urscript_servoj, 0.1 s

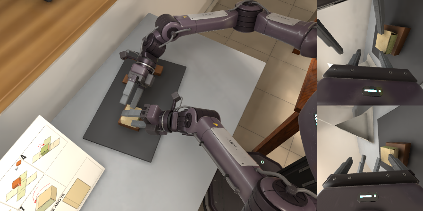R joints 66 47 -63 73 -47 29 -41, 665 -141 125, 34 84 -42, -16 -39 -91, 110. L joints 105 1 -125 86 -32 -44 -115, 658 -95 101, 88 -23 -42, -41 10 -91, 55. Torso joints 694. Base. Camera 574 264 835, -1 -49 -87, -100 -4 3
servoj([1.1486, 0.8261, -1.0960, 1.2723, -0.8188, 0.5028, -0.7105]) # right
rq_move(1) # right
servoj([1.8377, 0.0161, -2.1852, 1.5014, -0.5584, -0.7690, -2.0081]) # left
rq_move(128) # left
set_torso([0.694])
set_base([0.000, 0.000, 0.0000])

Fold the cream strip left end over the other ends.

servoj([1.1487, 0.8301, -1.0935, 1.2769, -0.8202, 0.5032, -0.7084]) # right
rq_move(0) # right
servoj([1.8360, 0.0154, -2.1873, 1.5014, -0.5562, -0.7704, -2.0083]) # left
set_base([0.000, 0.000, 0.0001])
